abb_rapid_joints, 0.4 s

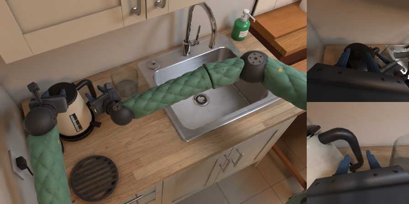R joints 89 -19 -105 64 -162 64 97, 871 506 1037, 92 27 -30, 28 -96 0, 49. L joints 25 68 -2 100 -102 55 -6, 828 643 1160, 83 -26 -49, -29 -96 0, 47. Torso joints 688. Camera 155 571 1930, 52 -24 -82, -44 -90 -1
T_ROB_R: MoveAbsJ [89.4,-18.7,-105.0,64.4,-161.9,63.5,97.3], vmax, fine, tool0;
T_ROB_R: g_MoveTo 49.2;
T_ROB_L: MoveAbsJ [24.8,67.5,-2.5,100.1,-102.1,55.1,-6.4], vmax, fine, tool0;
T_ROB_L: g_MoveTo 46.8;
Set_torso [688.5];

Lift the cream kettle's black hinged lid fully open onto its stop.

T_ROB_R: MoveAbsJ [88.3,-20.2,-105.2,59.3,-162.1,60.2,96.2], vmax, fine, tool0;
T_ROB_L: MoveAbsJ [26.2,66.5,-4.0,99.3,-103.1,54.9,-6.6], vmax, fine, tool0;
